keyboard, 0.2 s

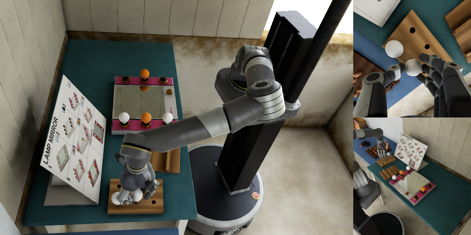R -35 998 540, 0 100 0, 70 0 72, 39, tips 0 -29 175, 30 25 177, 0 33 178, -30 25 177. Base. Camera 1923, 8 73 68, 99 -11 0

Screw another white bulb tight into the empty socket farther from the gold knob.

> a4 r23 w23 q9 x15 thumb 0 1 0 index 0 -1 0 middle 0 -2 -1 ring 0 -1 0
